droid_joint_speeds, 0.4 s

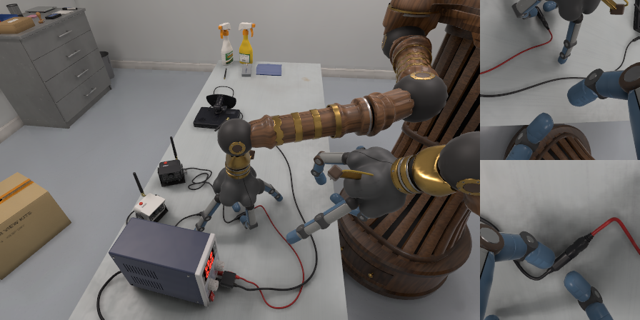R joints -39 94 98 71 -96 -83 -113, 831 -165 13, 0 0 -100, 14 99 0, 22, tips 0 -21 162, 131 0 169, 0 21 162, -132 0 168. L joints 25 61 -42 100 82 -100 165, 713 6 198, 6 -67 -74, 24 -71 67, 30, tips 0 24 163, 146 0 158, 0 -25 163, -144 0 160. Torso joints 88. Camera 1087 236 654, -41 -62 -67, -82 57 -4

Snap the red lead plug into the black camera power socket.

[-0.06, 0.14, -0.08, 0.14, -0.06, -0.04, -0.08, 0.88, 0.000, 0.000, 0.000, 0.012, 0.000, -0.009, 0.000, 0.000, 0.000, -0.011, 0.000, -0.010, 0.00, 0.00, 0.00, 0.00, 0.00, 0.00, 0.00, 0.85, 0.000, 0.000, 0.000, 0.000, 0.000, 0.000, 0.000, 0.000, 0.000, 0.000, 0.000, 0.000, 0.001]
